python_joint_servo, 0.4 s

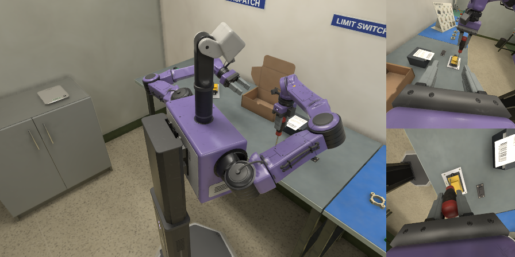R joints 117 9 75 87 87 99 -56, 458 45 193, 0 0 -100, 99 15 0, 29. L joints 113 111 75 124 127 69 -83, 412 300 259, 39 -85 -34, -91 -42 0, 58. Torso joints 746. Base. Camera -270 -679 942, 30 72 -62, 92 -39 -2
right.servo_j([2.034, 0.163, 1.311, 1.521, 1.514, 1.720, -0.982])
right.gripper.move(0.029)
left.servo_j([1.980, 1.931, 1.301, 2.156, 2.220, 1.209, -1.456])
left.gripper.move(0.058)
torso.move(0.746)
base.move(0.000, 0.000, 0.000)

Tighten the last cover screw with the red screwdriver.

right.servo_j([2.019, 0.167, 1.317, 1.525, 1.493, 1.725, 0.093])
right.gripper.move(0.020)
left.servo_j([1.980, 1.928, 1.301, 2.153, 2.221, 1.209, -1.456])
